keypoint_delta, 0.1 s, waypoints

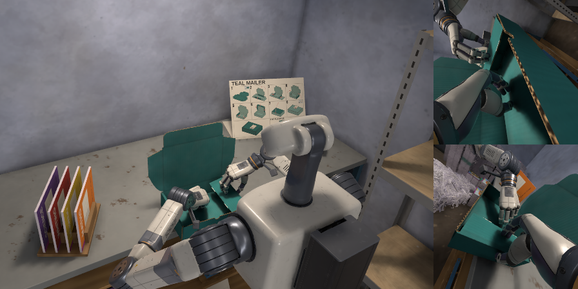R 133 1010 1246, -25 97 -3, -91 -24 -33, 41, tips 15 12 125, 24 67 125, 6 69 126, -10 40 66, -22 39 60. L -3 1064 1199, -22 84 50, -83 10 -54, 21, tips 15 -29 124, 23 -65 125, 7 -65 125, -10 -40 66, -22 -39 60. Base. Camera 1923, 4 54 84, 100 -8 0

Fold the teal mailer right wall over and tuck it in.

R472522499539492526551519528t500503500i500497500m500497500r500500500l500500500 L498515505490502490505503501t501501500i504482503m500500500r500500500l500500500 B500500500
